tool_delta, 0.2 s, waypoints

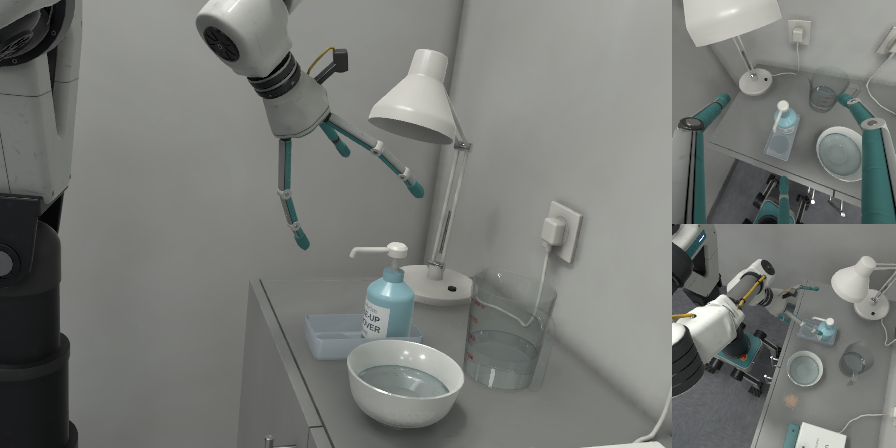R 51 241 926, 53 73 44, 17 41 -89, 175, tips 0 -96 200, 83 48 200, -83 48 200. Camera 498, 3 30 95, 99 -11 0

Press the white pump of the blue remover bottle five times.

done
